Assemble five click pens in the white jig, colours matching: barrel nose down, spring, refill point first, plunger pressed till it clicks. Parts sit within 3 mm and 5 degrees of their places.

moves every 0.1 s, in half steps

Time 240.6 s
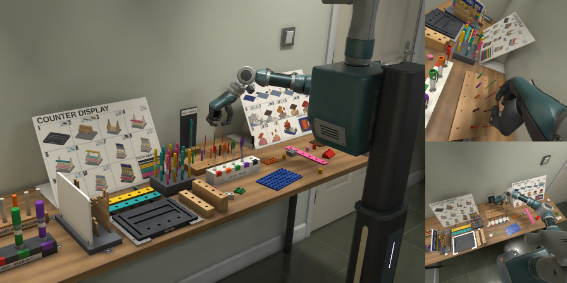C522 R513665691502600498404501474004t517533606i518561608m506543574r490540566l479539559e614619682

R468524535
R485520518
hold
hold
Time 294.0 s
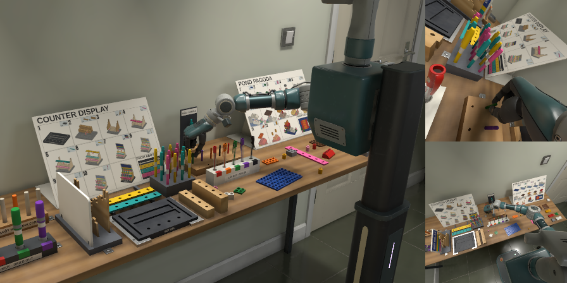C522 R490683665493599508404495474000t515537624i516556625m507544572r490540564l479539558e598626674

R500470497
R505458497
R515450494
R535438487e532468529
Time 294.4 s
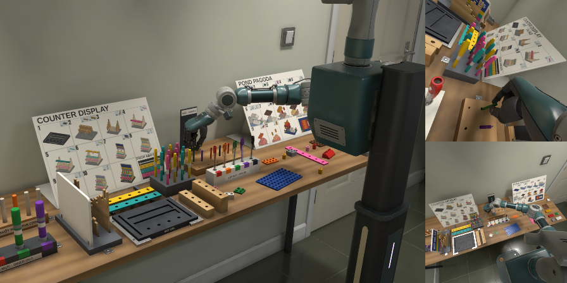C522 R492675665493599508404495474000t515537624i516556625m507544572r490540564l479539558e600622676

R553428482
R564424479
R570424478501500502500
R573428475
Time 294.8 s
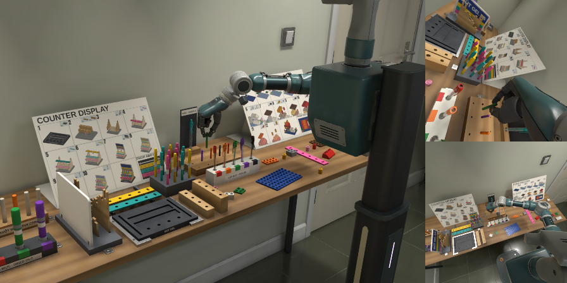C522 R505659661492599508404495474000t515537624i516556625m507544572r490540564l479539558e612615683

R575432474
R575438474
R573448475
R559470480
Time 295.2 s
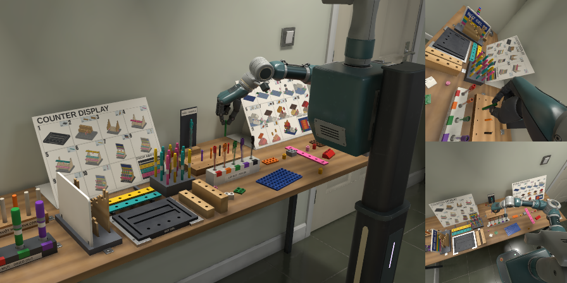C522 R522646657492599509404494474000t515537624i516556625m507544572r490540564l479539558e625610687

R538492485
R517500490
hold
hold
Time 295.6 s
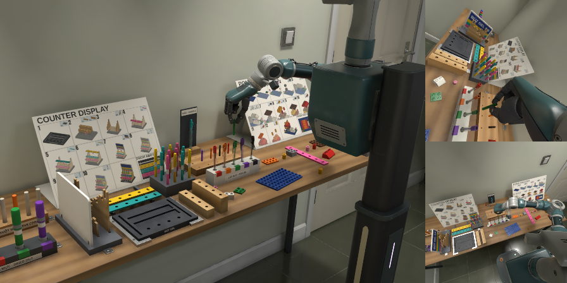C522 R527645655492599508404495474000t515537624i516556625m507544572r490540564l479539558e629609687

hold
R506508498498498501500
R512518499495498503500e524504500
R513520498495500503500e526508499
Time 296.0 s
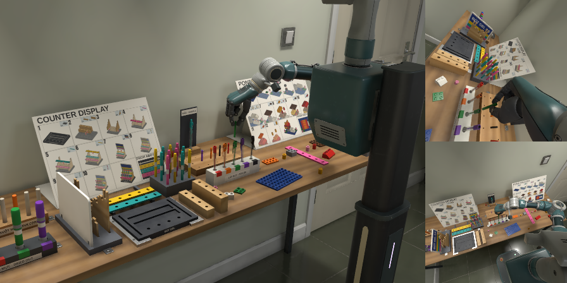C522 R529648655491599506404493473000t515537624i516556625m507544572r490540564l479539558e632610687

R512518496497500502500
R507516495498500501500
R500512497
R499510498
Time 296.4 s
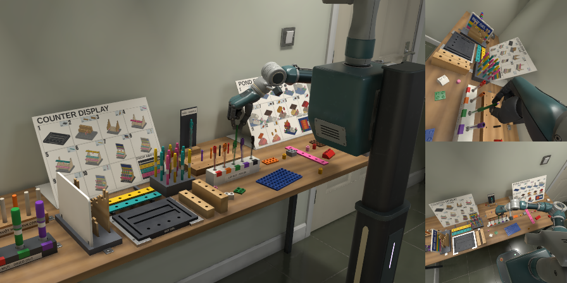C522 R530651655490599505404492473000t515537624i516556625m507544572r490540564l479539558e634612687

R500508497
R500504497
hold
hold
R498512494
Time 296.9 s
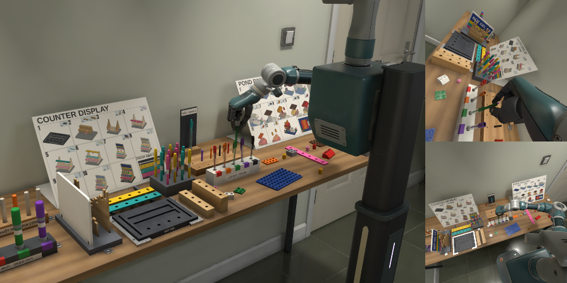C522 R530652655490599505404492473000t515537624i516556625m507544572r490540564l479539558e635613687

R497524495
R495528496502500499500
R495528496
R495528493502500499500
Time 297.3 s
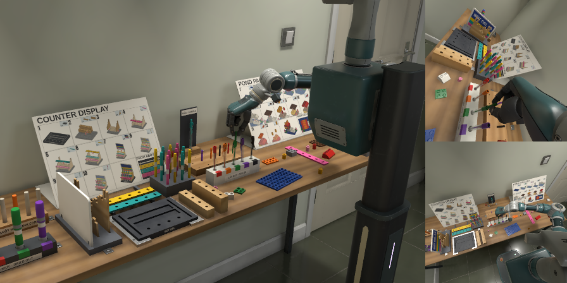C522 R529657655491599505404492473000t515537624i516556625m507544572r490540564l479539558e634615686

R497524495
R498514497502500499500
hold
hold
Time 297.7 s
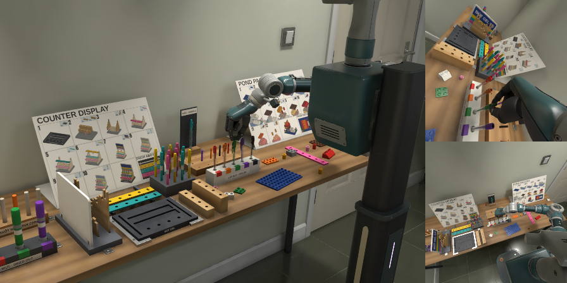C522 R528661654491599506404493473000t515537624i516556625m507544572r490540564l479539558e633617685

hold
Rt500501500i500499500
Rt499500500i500499500
Rt500499500i500501500
Rt500498500i500502500
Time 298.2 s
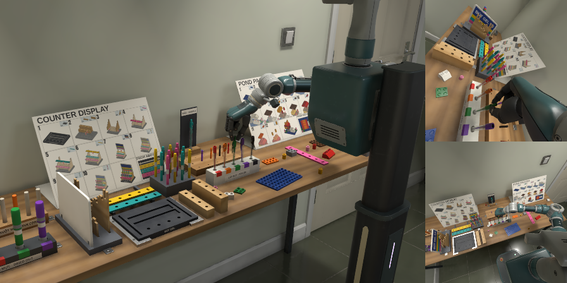C522 R528661654491599506404493473000t515536624i516557626m507544572r490540564l479539558e633617685

Rt501498500i500503500
Rt500497500i499504500
Rt500496500i499505500m500500501r500500501l500500501
Rm500500502r500500502
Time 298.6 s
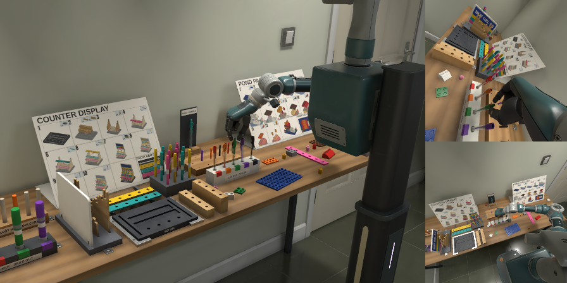C522 R528661654491599506404493473005t515533624i515562626m507544572r490540564l479539558e633617685

Rl500500501
Rt500499500l500500501
R499490496
R499474496m500500501
R493464505
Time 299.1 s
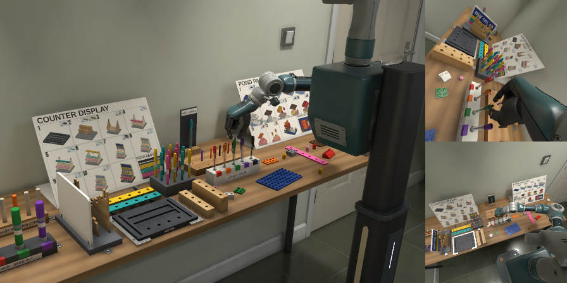C522 R528658654491599506404493473007t515531624i515563626m507544574r490540566l479539559e633616686

R483466517
R468488535
R454518552502500499500
R446544562e459508494
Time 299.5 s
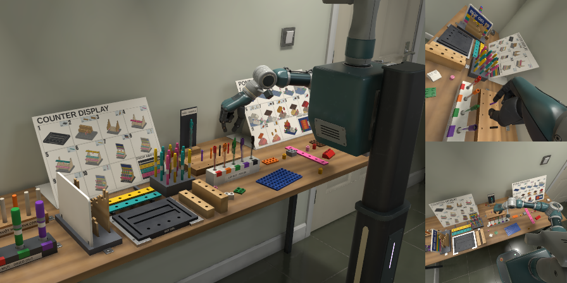C522 R522656662492599506404494473007t515531624i515563626m507544574r490540566l479539559e628614686

R445558564502500499500
R449562560503502498500
R456566553
R464558540
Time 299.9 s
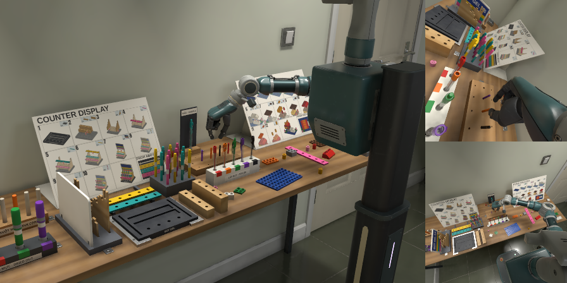C522 R511669676494600507404496474007t515531624i515563626m507544575r490540566l479539559e618618684

R477548526
R489530512
hold
hold
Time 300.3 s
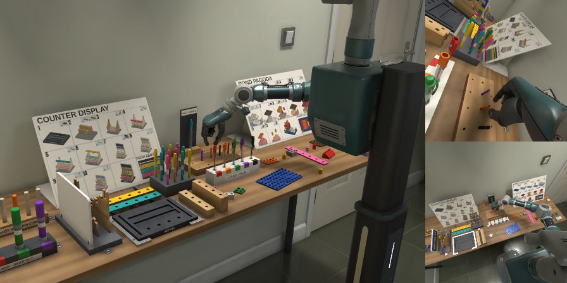C522 R507677680493600507404495474007t515531624i515563626m507544575r490540566l479539559e615622682

hold
hold
R499510496
R499520496502498499500
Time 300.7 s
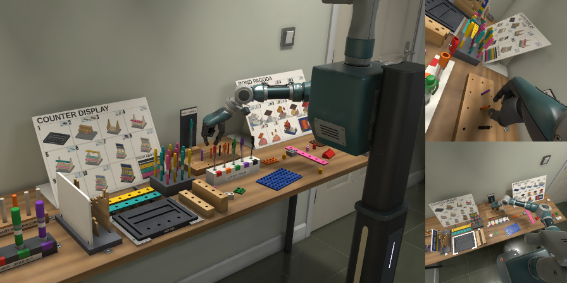C522 R507677680493599507404495474007t515531624i515563626m507544575r490540566l479539559e615622682

R499522496
R500518497
R500518497
R500518497
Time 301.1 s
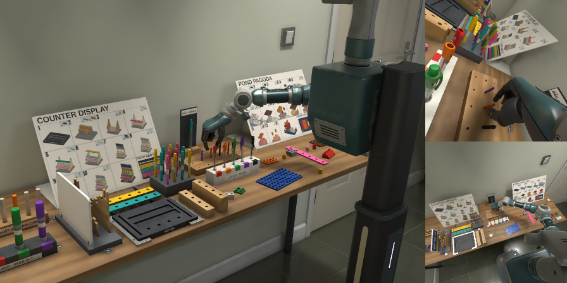C522 R507682680494599508404496473007t515531624i515563626m507544575r490540566l479539559e614624681

hold
hold
hold
hold
Rt500502500i500497500
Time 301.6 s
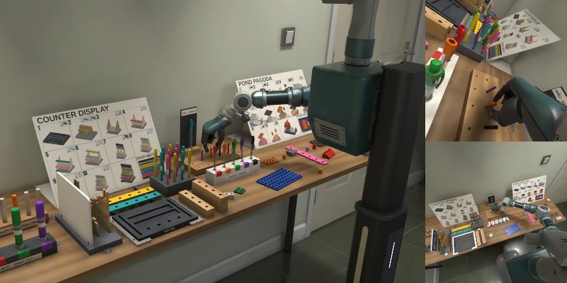C522 R507683679493599508404496473007t515531624i515563626m507544575r490540566l479539559e614625680

Rt500505500i501494500
hold
Rt500504500i501494500
Rt500504500i500494500
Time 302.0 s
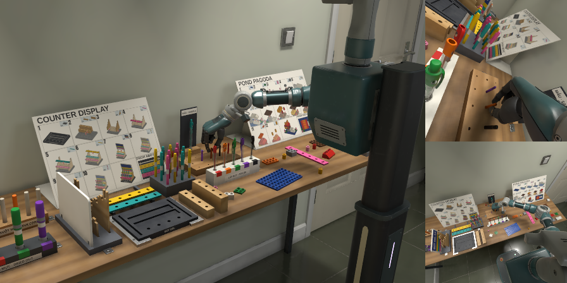C522 R507683679493599508404496473000t515536624i516556626m507544575r490540566l479539559e614625680

Rt500504500i501494500
Rt500502499i500496498m500500499
Ri501497498m500500498r500500499l500500499
Ri500499499
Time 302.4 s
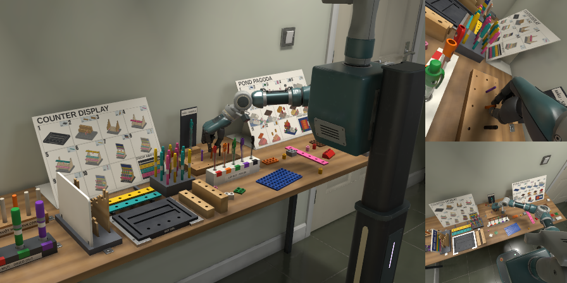C522 R507683679493599508404496473000t515534625i517552626m507544573r490540565l478539559e614625680

Rm500500498r500501498l501500498
hold
hold
R500486497
R499472496
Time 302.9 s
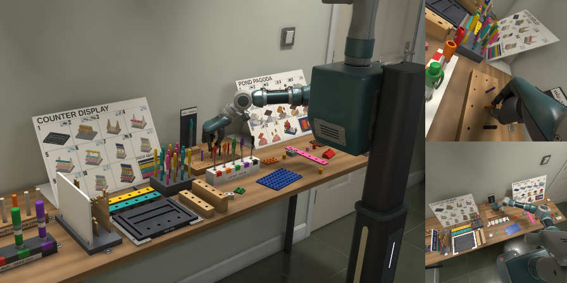C522 R507681680494599508404496473000t515534625i516552626m507544572r490541564l479539557e614625680

R500460493
R502454486e505476511
R508440470e510470515
R514428454e515470514
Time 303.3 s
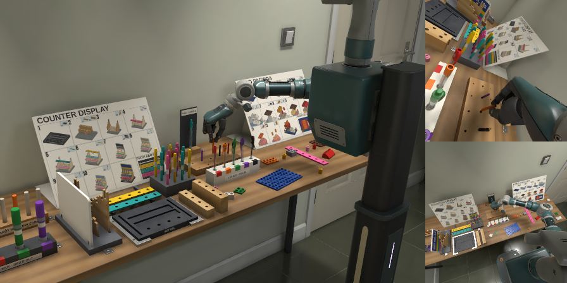C522 R509670675493599508404496473000t514534625i516552626m507544572r490541564l479539557e616619683

R517424441500500500500e516470513
R518424436
R519426430501500502500
R521428429
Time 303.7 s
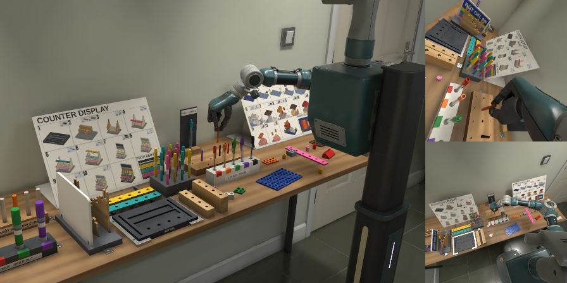C522 R513654661492599509404495473000t514534625i516552626m507544572r490541564l479539557e619613685

R521436429
R520446432
R515470445
R510490461
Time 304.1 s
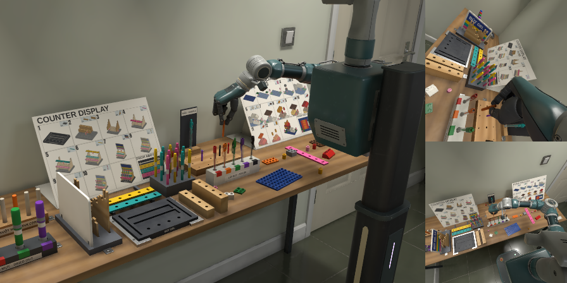C522 R517645649492599509404495473000t514534625i516552626m507544572r490541564l479539557e618609686

R505500479
R501502492498500501500
hold
hold
